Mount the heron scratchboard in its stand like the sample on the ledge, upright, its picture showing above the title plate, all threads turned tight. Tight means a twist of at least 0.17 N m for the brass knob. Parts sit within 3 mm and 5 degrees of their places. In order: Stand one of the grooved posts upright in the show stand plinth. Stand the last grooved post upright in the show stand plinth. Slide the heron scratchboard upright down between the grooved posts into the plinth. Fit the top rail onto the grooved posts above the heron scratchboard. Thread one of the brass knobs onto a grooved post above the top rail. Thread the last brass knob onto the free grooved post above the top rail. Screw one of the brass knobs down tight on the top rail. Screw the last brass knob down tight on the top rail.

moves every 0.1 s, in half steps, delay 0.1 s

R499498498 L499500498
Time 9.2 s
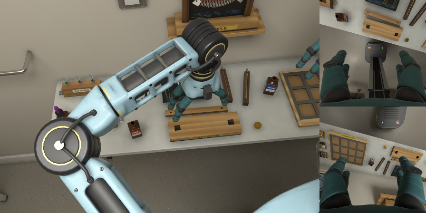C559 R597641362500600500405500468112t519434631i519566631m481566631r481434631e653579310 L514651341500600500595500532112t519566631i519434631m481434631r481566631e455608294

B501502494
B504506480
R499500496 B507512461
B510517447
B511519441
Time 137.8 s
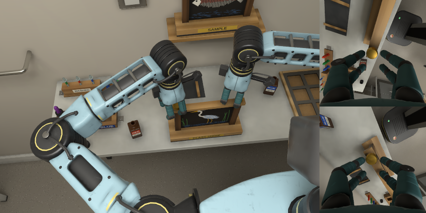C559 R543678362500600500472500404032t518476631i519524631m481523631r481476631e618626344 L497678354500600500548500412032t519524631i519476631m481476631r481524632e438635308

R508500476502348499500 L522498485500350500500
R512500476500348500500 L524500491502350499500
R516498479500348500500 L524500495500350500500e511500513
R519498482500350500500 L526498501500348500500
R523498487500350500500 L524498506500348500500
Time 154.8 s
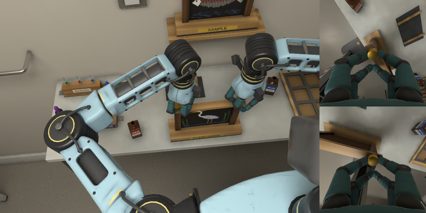C559 R550678356500600500594500534018t518483631i519518631m481505630r481495630e625628343 L505678355500600500542500591019t519518631i519482631m481494630r481506630e443637313

hold
hold
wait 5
R499498498501504502500t500519492i499471485m500475484r500526483 L501498497500504500500t500492497i499514495m500511495r500489495
R499498498501512502500i499470484m500474483 L500498496500512500500i499515495
R495498498500536500500 L498498494500536500500i499515495
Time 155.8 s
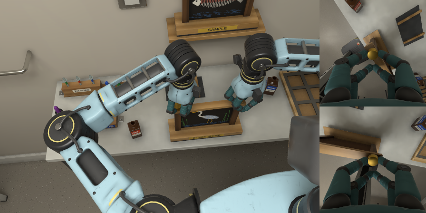C559 R549678356500600500596500529018t518484631i519518631m481505630r481495630e625628343 L505678355500600500543500590019t519518631i519482631m481494630r481506630e442637313

R491498499500558500500r500526482 L495498491500558500500i499515495
R489498498500576500500 L492498490500576500500e491492493
R487498499500582500500 L491498488500582500500
R489498500500580500500 L492498490501580502500t499489496i499518493m500514493r500486493
R490498502500574500500 L491498493501574502500t499487495i499520491m500517490r500483491
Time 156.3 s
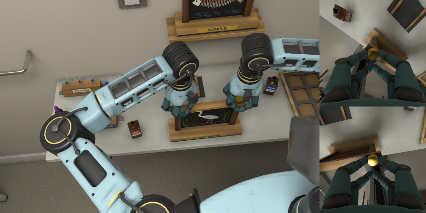C559 R547678356500600500599500484018t518484631i519517631m481505630r481495630e623628343 L504678353500600500578500562019t519518631i519482631m481494630r481506630e441636312

R492498501501564502500e488492502 L491498493500564500500t500489496i499518492m500515492r500486492
R492498501501554502500 L492498495500554500500t500492497i499514494m500511494r500489494
R496498500500536500500 L496498495500536500500t500490496i499517493m500514493r500486493
R497500499500518500500 L499498496t500491497i499514495m500511495r500489495
Li499514495
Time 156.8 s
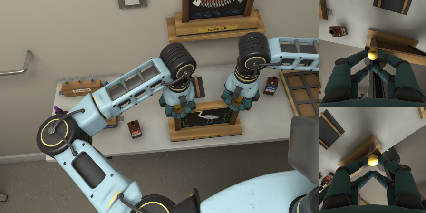C559 R546678357500600500585500447018t518484631i519518631m481505630r481495630e621627343 L502678352500600500596500527019t519518630i519483631m481495630r481506630e440635310

Li499514495
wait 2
R497498499500520500500 L499498496500504500500
R494498502500540500500 L499498496500512500500
R493498503500558500500 L494498496500536500500
R493498505500564500500 L492498495500558500500
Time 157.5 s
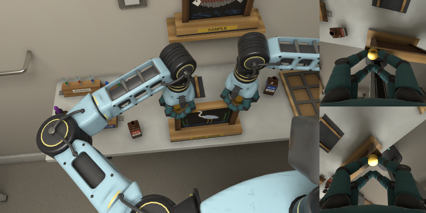C559 R545678357500600500579500439018t518484631i519518631m481505630r481495630e620627344 L502678352500600500597500523019t519518630i519482631m481494630r481506630e440635310

R493498505501562502500 L488498496500576500500
R495500504503554501500 L486498497502582499500
R497500503502536499500 L487498500502580499500
R498500501 L487498500500574500500t499489496i499518493m500515492r500486493
R497498499500506500500 L490498502500564500500t499487495i499521491m500517490r500483491
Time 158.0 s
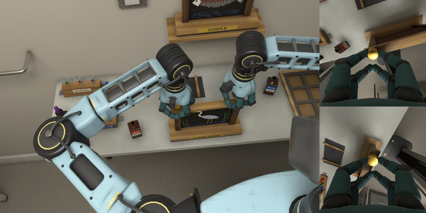C559 R544678359500600500547501412018t518484631i519518631m481505630r481495630e619627344 L500678352500600500595500469019t519518631i519483631m481494630r481506630e438635308

R499498498 L492498501500554500500t499485494i499523489m500520488r500481489
L494498500500536500500t500483493i499526488m500522487r500478487
R499500498 Lt500482492i499529485m500524484r500476484
Ri499470484 Lt500481491i499530484m500526483r500475483
Ri499470484 Lt499481492r500475484
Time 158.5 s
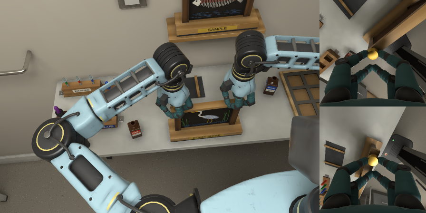C559 R544678359500600500546501411018t518484631i519518631m481505630r481495630e619627344 L499678353500600500582500442018t519518630i519483631m481495630r481505630e438635308

Ri499470484
Ri499470484
Ri499470484
Ri499470484
Ri498470484
Ri498470484
R497500499500510500500t501521490i498467481m500471480r500529480 L497498499502502499500t499479490i500532481m500528480r500473481
R497500503500526500500i498466481m500470479r500530479 L496498500502510499500i500533481m500529480r500472480
R496500506500540500500i498466481 L494498500500522500500
R496500508500548500500t500521490i498466481 L493496503500534500500
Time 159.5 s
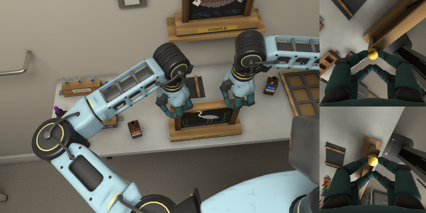C559 R544678359500600500541500409017t518484630i519518631m481505630r481496630e619627344 L499678353500600500580500440018t519517630i519483631m481495630r481505629e438635308

R496500508500548500500i498466481 L493496503500540500500
R496500506500544500500i498466481 L493496503500540500500
R497500503500538500500i498466480 L494498502500536500500
R497500503501532502500i498466480 L494498502500530500500
R498500501501522502500i498466480 L496498501502522499500
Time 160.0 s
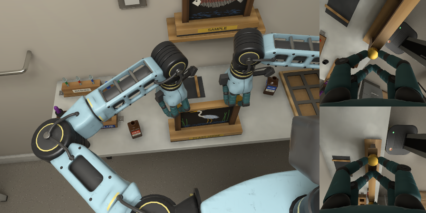C559 R543678361500600500508500400017t518484630i519518631m481505630r481496630e618627344 L497678354500600500561500421018t519517630i519483631m481495630r481505629e438635308

Ri498466480
R497500499500506500500i498466481
Ri498466481 L497496497500502500500
Ri498466480
Ri498466480
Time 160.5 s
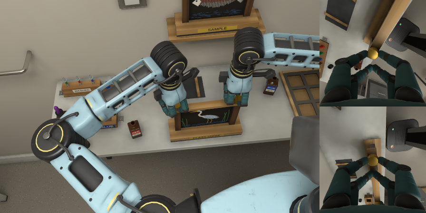C559 R543678361500600500500500400017t518484630i519517631m481505630r481496630e618627344 L497678354500600500555500416018t519517630i519483631m481495630r481505629e437635307

Ri498466480 L499498498
Ri498466480
Ri498466480
Ri498466480
Ri498466480 L499496498500502500500
R497500499502510499500i498466480 L497496499500508500500
R498500501502522499500i498466480 L497498499500516500500
R497500503501534502500i498466480 L496498501502530499500i499534481
R498500505501542502500i498466480 L495498504502540499500
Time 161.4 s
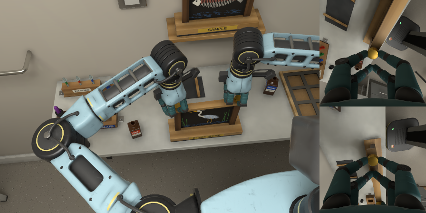C559 R543678362500600500493500400017t518484630i519517631m481505630r481496630e618627344 L497678354500600500550500413018t519517630i519483631m481495630r481505629e438635308

R498500505501544502500i498466480 L495496504502544499500
R498500505500540500500i498466480 L497496503500540500500t500479491i499534480
R497500503500534500500i498466480 L496498501500534500500
R498500501500528500500i498466480 L498498501500528500500
R497500499501520502500i498466480
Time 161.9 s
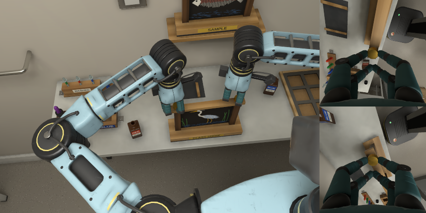C559 R544678363500600500468500405017t518484630i519517631m481505630r481496630e617627344 L496678356500600500527500404018t519517630i519483631m481495630r481505629e438635308

R497500499i498466480 L499498498500510500500
Ri498466481
Ri498466481
Ri498466481
Ri498466481
Ri498466481
Ri498466481
Ri498466481
Ri498466481
R496500500500502500500i498466481 L499498498500506500500
R496500500500506500500i498466480 L497498499500512500500
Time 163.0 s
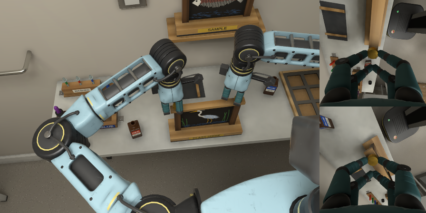C559 R544678363500600500460500408017t518483630i519517631m481505630r481496630e618627344 L496678356499600500520500402018t520517630i519483631m481495630r481505629e438635308

R496500500500512500500i498466480 L498498501500518500500
R496500501502518499500i498466480 L498498501502522499500
R496500501502518499500i498466481 L498498501502520499500
Ri498466481
R497500499501506502500i498466481 L499498498499508498500
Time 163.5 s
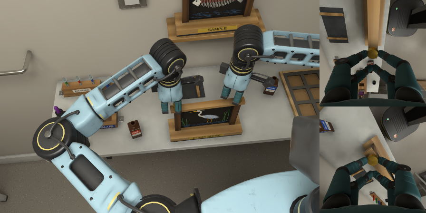C559 R544678364500600500453501412017t518483630i519517631m481505630r481496630e617626344 L496678357499600501509501400018t520517630i519483631m481495630r481505629e438635308

Ri498466480
R497500497i498466480
Ri498466480 L499498496500502500500
Ri498466481
Ri498466481
Ri498466481
Ri498466480
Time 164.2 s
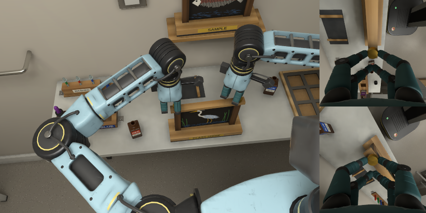C559 R544678363500600500451500413017t518483630i519517631m481505630r481496630e618627344 L496678357500600500507500400018t520517630i519483631m481495630r481505629e438635308

Ri498466480
Ri498466481
Ri498466481
R497500497i498466480 L500498496
Ri498466480
Ri498466480
Ri498466480
Ri498466481 L499498496
Ri498466480
Ri498466480
Ri498466480
R499498498500500500500i498466480
Ri497466480
Ri497466480
Ri497466480
Ri497466480
Ri497466480
Rm500471479r500529479 Lm500528480r500473480
Rm500472479r500528479 Lm500527480r500474480
Rt501516494i500475488m500480487r500520487 Lt499486494i500526487m500519487r500481487
Rt500505499i500492498m500496497r500504497 Lt500496499i500508497m500504497r500496497
Rt500499500i500501500m500505500r500495500 Lt500501500i500499500m500495500r500504500
Rt500497500i500503500m500507500r500493500 Lt500503500i500497500m500493501r500507501
Rt500495500i500505500m500510501r500490501 Lt500506500i500495500m500490501r500510501
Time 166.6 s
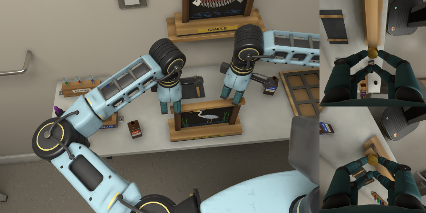C559 R544678363500600500451500413020t518482631i519519631m481507630r481494630e618626344 L496678356500600500506500400020t520518630i519481631m481493629r481506629e438635308

R501500497t500481499i500518499m500526501r500474501 Lt499520500i500483499m500474501r500526501
Rt500482500i500516500r500476501 Lt499517500i500485499r500524501
Rt500490500i500509500 Lt499509501i500490500m500482501r500518501
Rt501500500m500508500 Li500497500
Rt500503500r500497500
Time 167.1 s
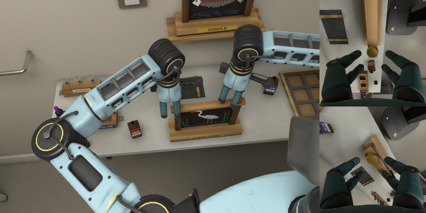C559 R544678363500600500451500413053t518464631i519534631m481532631r481469631e618627344 L496678356500600500506500400053t519535630i519467631m481469631r481531631e438635308

R501498497 L501496497t500498500i500501500m500499500
R499492498 L501490497t500499500
R499484496m500499500 L501482497
R502470495 L499470496
R511460489r500501500 L494458489m500501500r500499500
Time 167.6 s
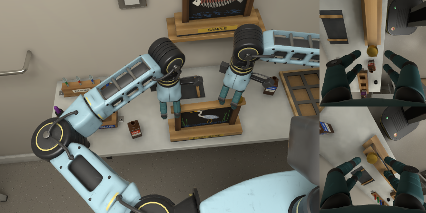C559 R543677363500600500451500413050t518467631i519533631m481534631r481466631e618626344 L496677356500600500506500400050t519533631i519467631m481466631r481534631e438635308

R528454477 L478454474
R547456461 L460454457
R572466441 L439464433
R589476428 L424474417
R593484425 L418484413
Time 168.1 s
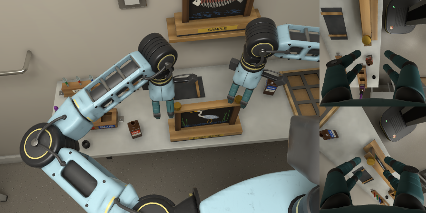C559 R550669358500600501451501413050t518467631i519533631m481534631r481466631e625623342 L490669351500600501506501400050t519533631i519467631m481467631r481533631e433632302

R587490431 L426490421
R566494448 L443494440
R545496466 L462496461
R525498482 L479498478
hold
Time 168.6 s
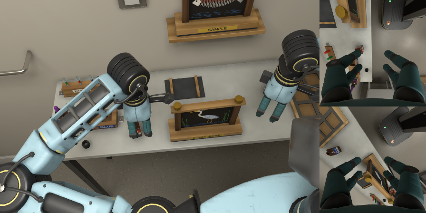C559 R566666346499600501451501413050t518467631i519533631m481533631r481467631e641623336 L476666336500600501506501400050t519533631i519467631m481467631r481533631e424630283

hold
hold
hold
hold
L501498497
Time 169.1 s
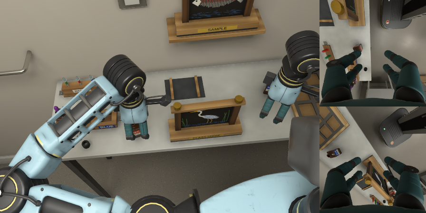C559 R567666345500600500451500413050t518467631i519533631m481533631r481467631e642623335 L475666335500600500506500400050t519533631i519467631m481467631r481533631e424629281

hold
hold
hold
hold
hold
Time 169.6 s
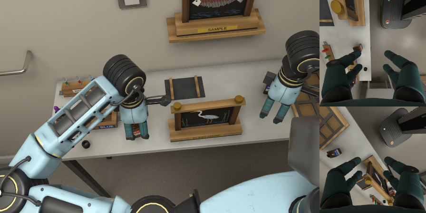C559 R567666345500600500451500413050t518467631i519533631m481533631r481467631e642623335 L475666335500600500506500400050t519533631i519467631m481467631r481533631e424629281

done
